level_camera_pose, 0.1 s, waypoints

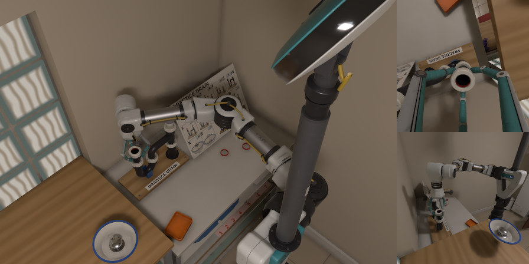R -260 1310 957, 0 100 0, -100 0 7, 40, tips 0 -26 199, 23 13 199, -23 14 200. Base. Camera 1522, 0 77 64, 100 0 0
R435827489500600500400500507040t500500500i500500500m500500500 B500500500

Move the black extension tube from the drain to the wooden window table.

R435827489500600500400500506023t500532489i461477482m541476481 B500499500
